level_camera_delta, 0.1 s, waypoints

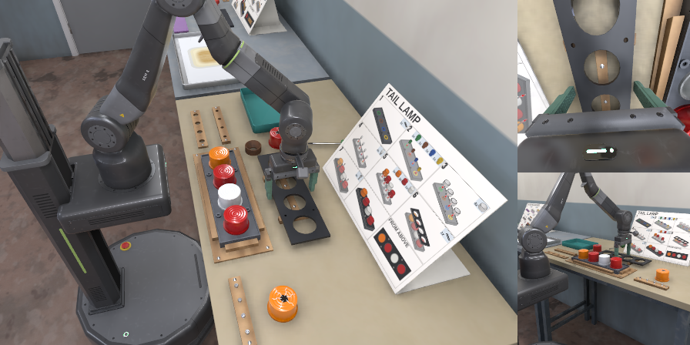R 86 735 705, 0 100 0, -97 0 -25, 110. Base. Camera 760, 0 69 73, 100 0 0

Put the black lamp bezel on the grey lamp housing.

R500499500500501501482 B501500500
